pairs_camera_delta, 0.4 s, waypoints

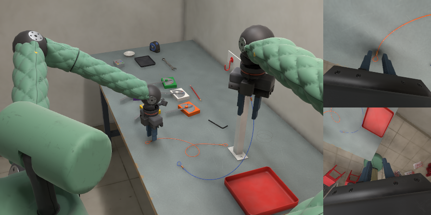R 241 14 1039, 1 85 53, 86 26 -44, 30. L -43 126 1642, 1 84 53, 58 43 -69, 30. Camera 1010, -1 -85 -53

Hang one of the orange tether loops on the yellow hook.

R: position x=+0 y=+0 z=+0 | L: position x=+0 y=+15 z=+8 rotation rx=+0.0 ry=+0.1 rz=+0.0
